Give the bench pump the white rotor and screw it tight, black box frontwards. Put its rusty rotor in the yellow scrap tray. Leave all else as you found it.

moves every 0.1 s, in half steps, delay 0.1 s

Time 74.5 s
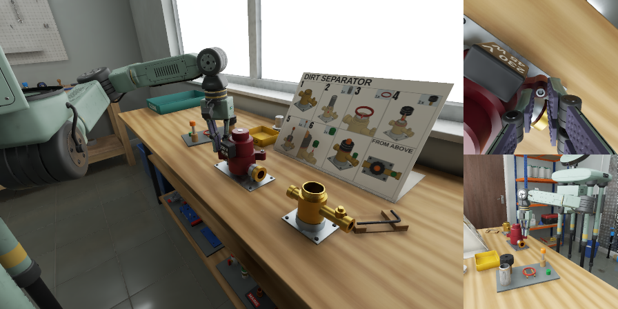C527 R486573415500600500415500553014e399527431

R502500496500576500500
R500500498e496484498
Re500492498
hold
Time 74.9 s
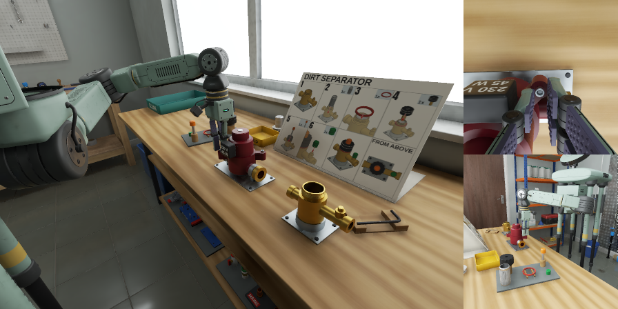C527 R487573415500600500447500585014e398524431

hold
R500500500500500500494
hold
hold
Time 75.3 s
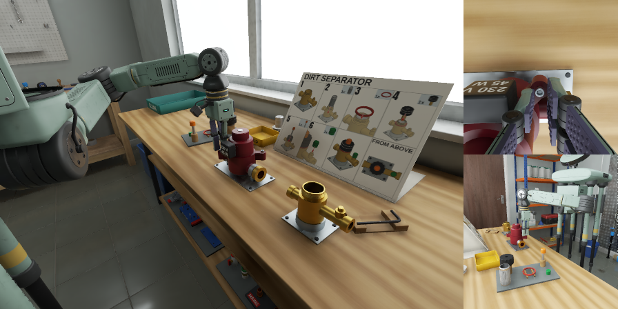C527 R487573415500600500447500585011e399524430

R500500500
hold
R500500500500500500497
R500500500500492500500
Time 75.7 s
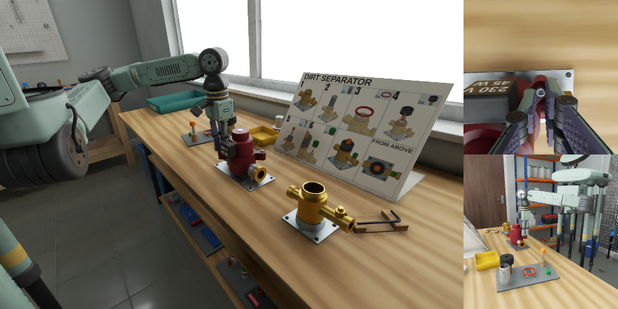C527 R487573414500600500447500585009e399524430

R498500502500450500500
R496500504500404500500
R494500504500380500500
R494500504500376502500
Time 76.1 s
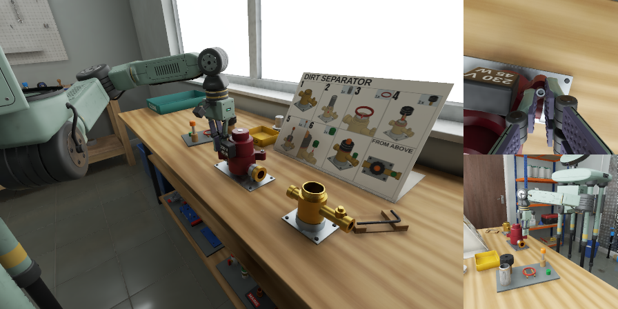C527 R486573415500600500415500553008e397520429

R494502502500374502500
R494502500500372500500
R494502498500374500500
R494502496500374500500
